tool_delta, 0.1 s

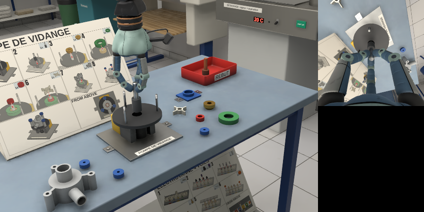R -80 363 861, 0 100 0, -38 0 -92, 8, tips 0 -11 146, 11 6 146, -11 6 146. Base. Camera 514, -2 44 90, 100 5 0

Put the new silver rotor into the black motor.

R500500501500500500492t500507497i490495495m510494494
